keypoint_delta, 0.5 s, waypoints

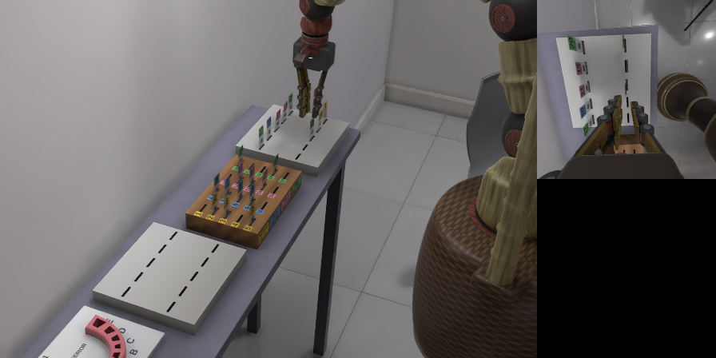R 132 952 1686, 0 100 -1, 91 0 -41, 16. Base. Camera 1083, 2 57 82, 100 -3 0

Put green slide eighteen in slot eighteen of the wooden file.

R512506520498501505506501502 B500500500
